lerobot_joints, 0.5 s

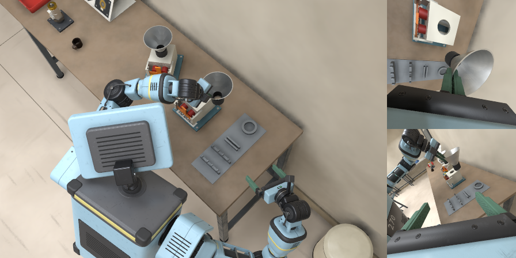R joints 44 47 25 116 -69 93 -14, 423 -332 1144, 37 85 -37, 84 -47 -25, 110. L joints 117 16 -72 85 -112 94 145, 602 36 1118, 46 -8 -89, 87 -16 46, 2. Torso joints 438. Base. Camera -82 -522 2701, 30 30 -91, 57 -82 -8
{"right_j1.pos": 43.7, "right_j2.pos": 47.1, "right_j3.pos": 24.7, "right_j4.pos": 115.6, "right_j5.pos": -69.3, "right_j6.pos": 92.7, "right_j7.pos": -14.2, "right_grip.pos": 100, "left_j1.pos": 116.7, "left_j2.pos": 15.9, "left_j3.pos": -72.3, "left_j4.pos": 85.4, "left_j5.pos": -111.8, "left_j6.pos": 94.1, "left_j7.pos": 145.5, "left_grip.pos": 2, "t1.pos": 437.6, "forward.pos": 0.0, "left.pos": 0.0, "turn_left.pos": 0.0}

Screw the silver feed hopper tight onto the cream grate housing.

{"right_j1.pos": 43.5, "right_j2.pos": 47.0, "right_j3.pos": 24.7, "right_j4.pos": 115.5, "right_j5.pos": -69.4, "right_j6.pos": 92.8, "right_j7.pos": -14.3, "right_grip.pos": 100, "left_j1.pos": 114.4, "left_j2.pos": 30.0, "left_j3.pos": -71.9, "left_j4.pos": 97.7, "left_j5.pos": -111.3, "left_j6.pos": 95.9, "left_j7.pos": 150.4, "left_grip.pos": 0, "t1.pos": 438.5, "forward.pos": -0.1, "left.pos": 0.0, "turn_left.pos": 0.0}
